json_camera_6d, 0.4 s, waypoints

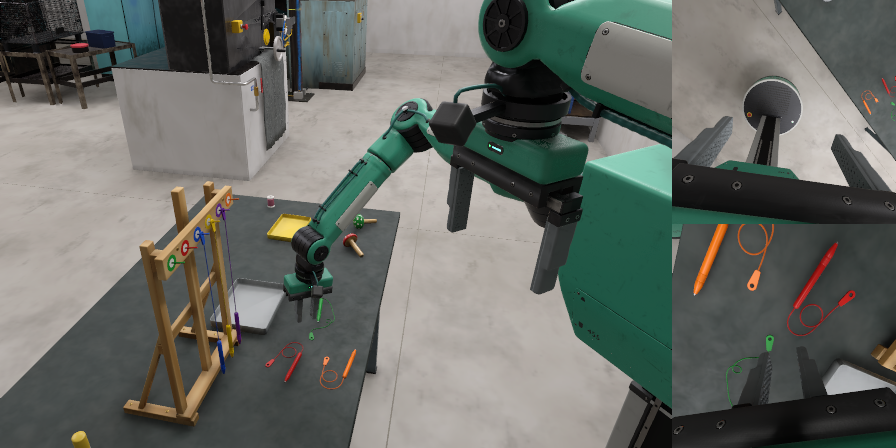R -75 228 1253, -9 86 50, -91 14 -39, 28. L 158 22 490, 0 87 50, -45 -44 78, 110. Camera 914, 1 -87 -50
{"right": {"position": [-0.075, 0.228, 1.253], "rotation": [0.407, 0.488, -0.772, -0.909, 0.136, -0.394], "gripper": 0.028}, "left": {"position": [0.158, 0.022, 0.490], "rotation": [-0.894, 0.220, -0.391, -0.448, -0.444, 0.776], "gripper": 0.110}}

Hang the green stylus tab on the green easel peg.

{"right": {"position": [-0.066, 0.242, 1.274], "rotation": [0.147, 0.481, -0.864, -0.989, 0.071, -0.129], "gripper": 0.028}, "left": {"position": [0.158, 0.022, 0.490], "rotation": [-0.894, 0.219, -0.391, -0.448, -0.445, 0.775], "gripper": 0.110}}
